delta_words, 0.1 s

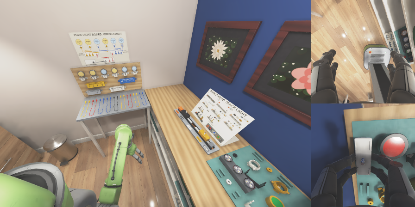R 814 717 65, 10 99 2, -95 10 -30, 29, tips 19 -21 146, 18 24 146, -18 23 146, -18 -22 145. L -162 689 316, 0 100 0, 98 0 -22, 126, tips 18 74 147, 18 -74 147, -18 -74 147, -18 74 147. Base. Camera 767, 0 62 79, 100 0 0

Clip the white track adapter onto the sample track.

R up 10 away 1 tipaway 0 close 14t500533483i500453472m500454472r500544474 L right 0 B500500500
